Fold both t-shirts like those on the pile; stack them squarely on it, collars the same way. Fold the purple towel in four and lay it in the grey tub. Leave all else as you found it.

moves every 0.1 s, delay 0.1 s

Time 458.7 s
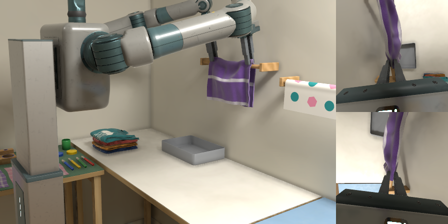C512 R591528662522597514581474553014e556485572 L558528712522596515419526447015e462483720

R498498499500500500497
R499498499 L499498499500500500497
R499497499
L499498499500500500497
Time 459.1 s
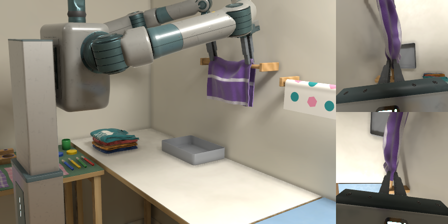C512 R591528662522597514581474553013e556485572 L558528712522596514419526447011e462483720

R498497499500500500497
L498498500
R498497499 L498497500
R498497499 L498497499500500500497
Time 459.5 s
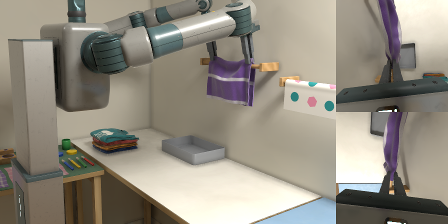C512 R591527662522597514581474553012e556485572 L558528712522597514419526447008e462483720

R498496499 L498497499
L498497499
hold
hold
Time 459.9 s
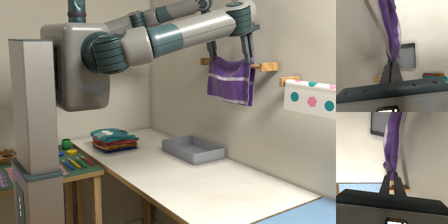C512 R591527662522597514581474553012e556484572 L558527712522597514419526447006e462483720

L498499499500500500507
hold
hold
hold
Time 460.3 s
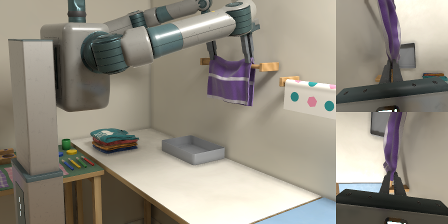C512 R591527662522597514581474553012e556484572 L558527712522597514419526447007e462483720

hold
R498499500500500500494 L499499499500500499490
R498499500500500500494
R498499499500500500495
R498499499500500500495
R498499499500500500495
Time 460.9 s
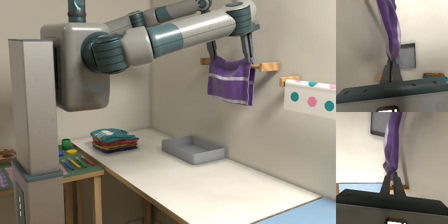C512 R591527662522597514581474553010e556484572 L558527712522596514419527447006e462483720

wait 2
L498499500
R499497499 L498498500
R498494498 L497494499
R497489498 L496489499
R496484496 L494484498500500501500
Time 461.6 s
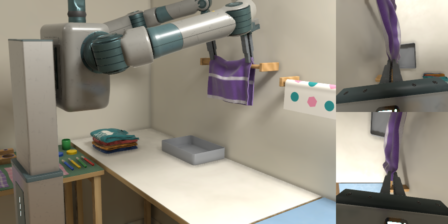C512 R591526662521597514581474553009e556484572 L558526712522596514419527447006e461483720

R495480496 L493480498
R495479495 L493478497
R495479495e495488502 L493477497
R494478495 L492478497
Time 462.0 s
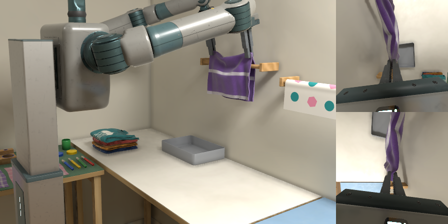C512 R590520661521597514581474553009e555481572 L556520712522597514419526447006e461480719

R494478495 L492479496
R493478495501500499500 L492479496500500499500
R493478494 L492478496501500499500
R493478494 L492478496e496488496
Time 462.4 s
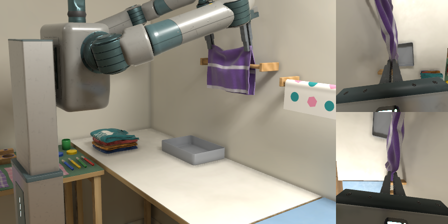C512 R588513659522597515580474553009e553477571 L554513711522597514419526447006e460476718

R493479494501500499500 L492479496501500499500
R493479494 L492479496
R492479494501500499500 L491479496501500498500
R492479494501500499500 L491479496
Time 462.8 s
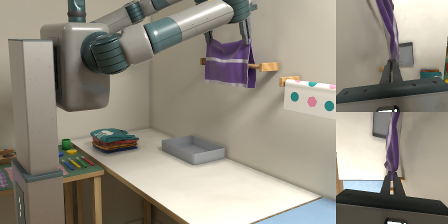C512 R586506657523596516580472553009e553473569 L552506709523596515420528447006e458471718

R491479494 L491479496
R491479494501500498500 L490480495501500499500
R490480493 L490480494
R490481493501501498500 L489480493501500498500
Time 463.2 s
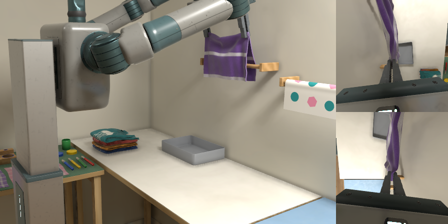C512 R584499655525595517580470553009e552470568 L549499708525596516420529448006e456468717

R489481493e495489496 L489480493501500498500
R488481493501500498500 L488481493501499497500
R488481493501500498500 L488482493
R487481492501500498500 L487482492502500498500
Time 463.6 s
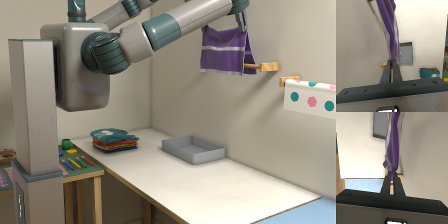C512 R581493653527595518579468552009e550466565 L546493706527595517421532448006e454464717

R487483491501500498500 L487483491502500498500e493490499
R486484490501500498500e495487489 L486484490502500498500e491490500
R484487489501500498500e494485486 L485487490501500498500e489490502
R483490489501500499500e496488485 L482491489501500498500e486489503
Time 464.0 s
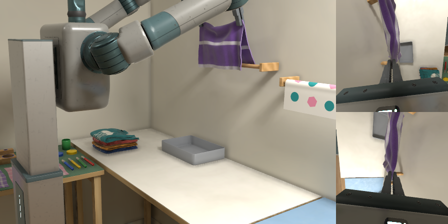C512 R577487651529594519578465551006e549462562 L542487703529594520422535448006e450461718

R481494489501500499500 L481495489e484488503
R481498488 L481497488
R481499488 L481499488
R481500487 L481500487
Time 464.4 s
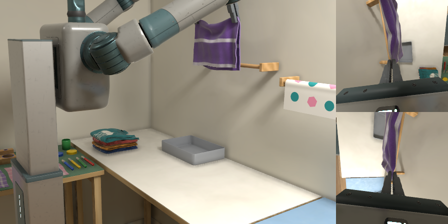C512 R571484647531593521578462551006e548459556 L536485699531593521423537449006e445456719

R481501487 L481501487
R480501487 L480501488
R481502488e500499490 L481501488
R484501490e498496490 L484501490
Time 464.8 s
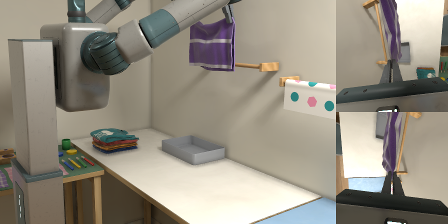C512 R565485642531593520578462551006e548459552 L530485695531593520423537449006e441456721

R489501493e498495492 L488501493
R493500496
L497500498
hold
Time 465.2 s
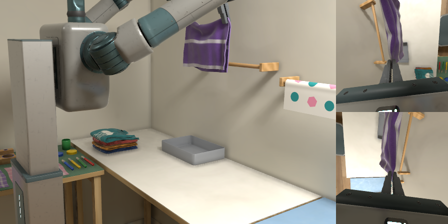C512 R560486640531593520578463551006e547457548 L525486693531593520423537449006e439455722

hold
hold
hold
hold
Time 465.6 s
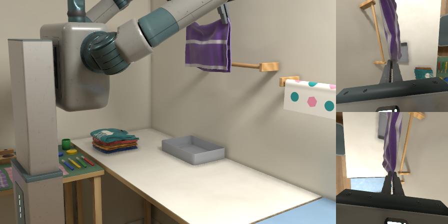C512 R560486640531593520578463551006e547457548 L526486693531593520422537449006e439456722

hold
hold
hold
hold
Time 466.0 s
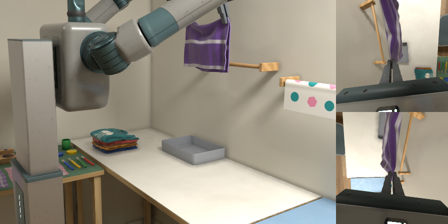C512 R560486640531593520578463551006e547457548 L526486692531593520422537449006e439456722

hold
hold
hold
hold
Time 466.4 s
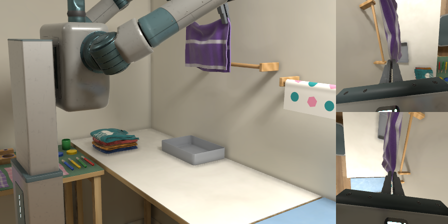C512 R560486640531593520578463551006e547457548 L526486693531593520422537449006e439456722

hold
hold
hold
hold
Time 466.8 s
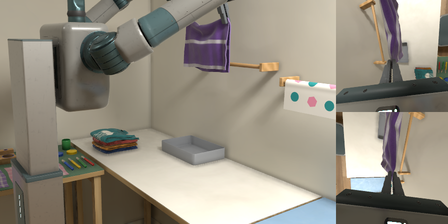C512 R560486640531593520578463551006e547457548 L526486693531593520422537449006e439456722

hold
hold
hold
hold
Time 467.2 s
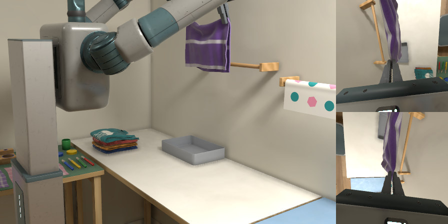C512 R560486640531593520578463551006e547457548 L526486693531593520422537449006e439456722

hold
hold
hold
hold
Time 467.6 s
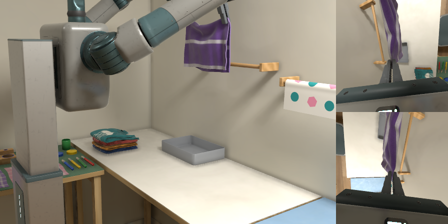C512 R560486640531593520578463551006e547457548 L526486693531593520422537449006e439456722

hold
hold
hold
hold
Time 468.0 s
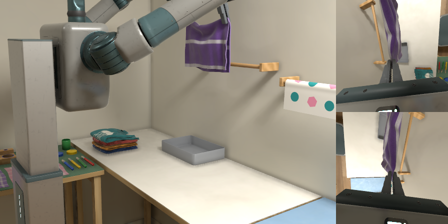C512 R560486640531593520578463551006e547457548 L526486693531593520422537449006e439456722

hold
hold
hold
hold
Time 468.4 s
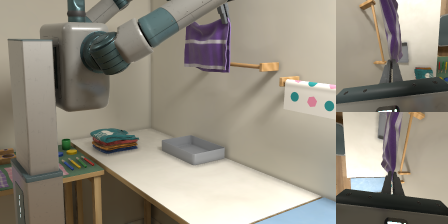C512 R560486640531593520578463551006e547457548 L526486693531593520422537449006e439456722

hold
R497504497500499500500 L495504496500499500500
R495510493500497501500 L491509492500498500500
R492518489499495502500 L485517486499496501500
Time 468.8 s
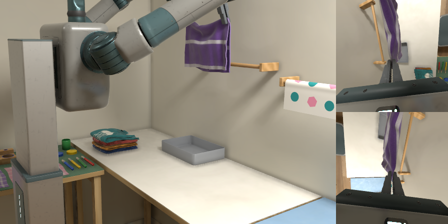C512 R560487640531593520577463551006e547457548 L525487692530593520423537448006e439456722

R490522486499494502500 L482523481498495502500
R489526484498493503500 L480527478498494503500e501505502
R489527484498493503500 L480528477498493503500
R490528485497493503500 L480527477498493503500
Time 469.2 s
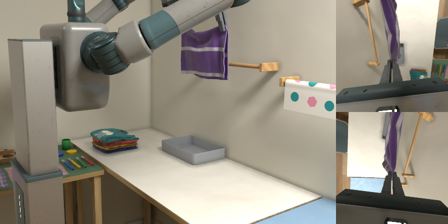C512 R557495635527594521574465557006e550462543 L519495686527594521425534443006e439457724

R491527486497493503500e507516487 L481527476497493502500
R493528488497493503500e507516488 L482528476497493503500
R496528489498493503500 L482528476497493503500
R498528490498492502500 L482528475498492503500
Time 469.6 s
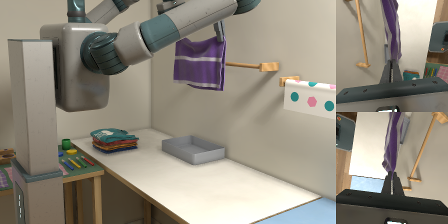C512 R555505630522595520570470564006e553467538 L513505678523595520430531436006e440458724

R500527491498491502500 L483527475498491502500
R501527492498490502500 L484527474497490502500
R502526493497489501500 L484526474497489501500
R502526494497488501500 L484526473497488501500
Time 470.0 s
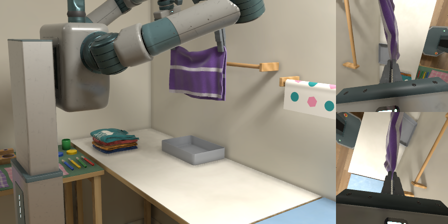C512 R555515627518596520564473572006e555474534 L508515669518596520436527428006e443459722

R502526494497488501500 L485526473497488501500e514501490
R502525494498488501500 L486526472497489501500
R502525494498489501500 L487526472497489501500
R502525494498489500500e504516494 L488526471497489501500
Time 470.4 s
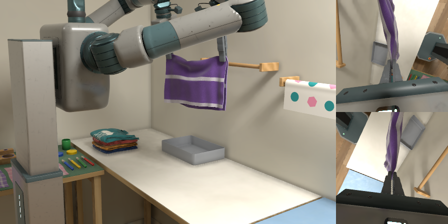C512 R557524625514597520553476582006e557481531 L503524660515597520447525419006e448460719

R502526494497489500500e503513494 L489526471497488501500
R502526494497488500500 L490526472497488501500
R502526494497488501500 L491526471497488501500
R502526494498487501500 L493526471497488500500
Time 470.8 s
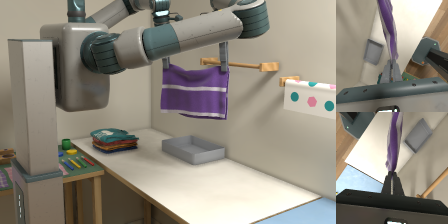C512 R558534623511598518541479589006e558486529 L500534649511598519458522412006e455460713

R502527495498487501500 L496527471497487500500
R503526495498487500500 L497527471497487500500
R503526496497487499500 L498526471496487500500
R504525497497487499500 L499526471496487499500
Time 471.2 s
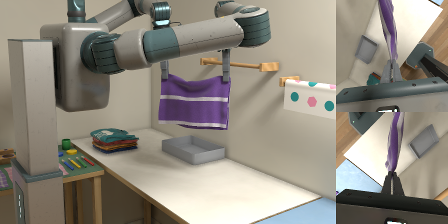C512 R560543621507598517527482595006e559492527 L499543639508598517472519406006e463463706

R505525498497487498500 L500525470496487499500
R506525498497487498500 L501525469497487499500
R507525498497488499500 L502524469497487499500
R507524498498488499500 L503524469497487498500
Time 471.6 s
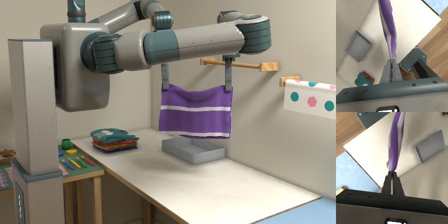C512 R562553620506599514511485598006e560497527 L500553629506599515488516402006e471466699

R508524499498488499500e502511502 L504524469497487498500e519511476
R507524500498487498500 L505524470497487498500e519512475
R507523500497487498500 L507524470497487499500e519514475
R507523500497487499500 L509524471497488499500e518516478
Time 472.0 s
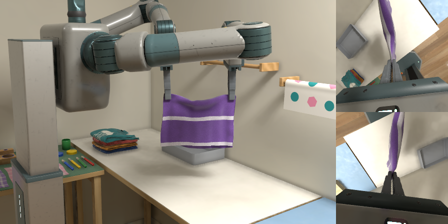C512 R565562620505599512496488599006e561501527 L502561618505599513503513401006e478470689

R508524500497487499500 L511525472497488499500
R508525499498487499500 L513525473497487498500
R507525499498487498500 L514525473497487498500
R506525499498488498500 L514525474497487497500
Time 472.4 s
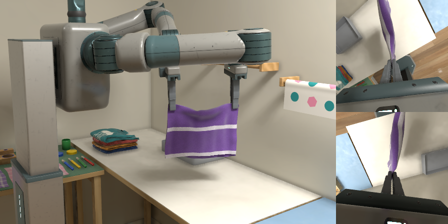C512 R568570620504599510480491598006e561505528 L506571608504599511519510402005e485475680

R506524499498488497500 L515524474497488497500
R505524499498488497500 L515524475497487497500
R506523499498488497500 L516523475498488497500
R506524500498488497500 L516524474498488497500
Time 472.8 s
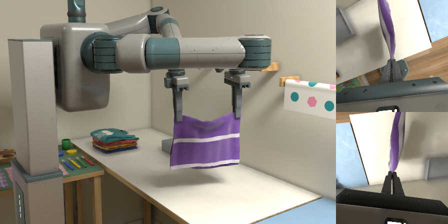C512 R571579619505600508466494594006e562510529 L512579599505600508534506406005e490482671

R506524499498488497500 L517524474498488497500
R506523499499488498500 L517524474498488497500e509518474
R506522500499488498500 L516523476498488497500
R505519500499490498500 L514519479498490497500
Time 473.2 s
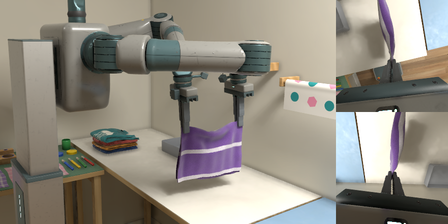C512 R574588619507600507453497588006e562514530 L519588590507599508547503412005e493489662

R503514500499492498500 L510514484498492498500e506523487
R501508500 L505507491
hold
L499500500
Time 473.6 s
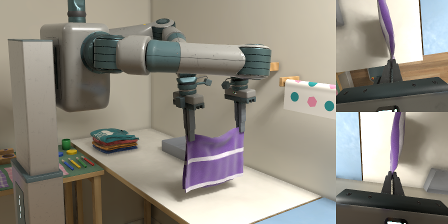C512 R575593619508599506445499584006e562517530 L522593584508599506554501416005e495495656

hold
hold
L499499500
R498499500499499500500
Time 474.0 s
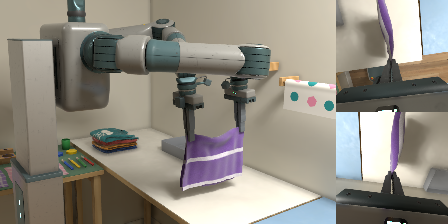C512 R575593619508599506445499584006e562517530 L522593584508599506554501416005e495496656

hold
hold
L498499501
hold
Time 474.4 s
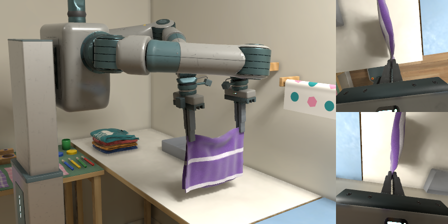C512 R575594619508600506445500583006e562517531 L523593584508599506554501416005e495496656

hold
R499498501
L499499501500499500500
hold
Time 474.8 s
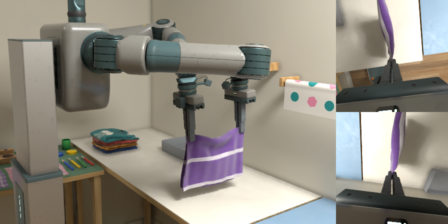C512 R575593619508600506445500583006e562517531 L523593584508599506554501416005e495496656

hold
hold
hold
hold
